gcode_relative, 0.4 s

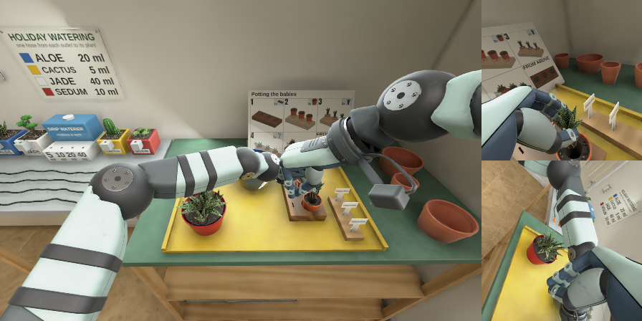R 364 -113 285, 4 -3 -100, 54 84 -1, 0, tips 12 35 102, 20 41 105, 5 40 104, -8 35 51. L 512 -245 123, -27 -61 -75, -87 48 -7, 13, tips 13 -27 104, 20 -54 104, 5 -50 104, -8 -36 47. Base. Camera 139 -6 550, 76 -4 -64, -6 -100 0

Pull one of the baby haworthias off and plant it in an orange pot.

T1 M100 (thumb) 0.9 -0.9 0.4
T1 M100 (index) 0.5 0.9 0.3
T2 G91 G1 X-2.2 Y-0.3 Z-32.3 A0.3 B0.5 C0.0 S0.0
T2 M100 (thumb) -0.5 2.1 0.5
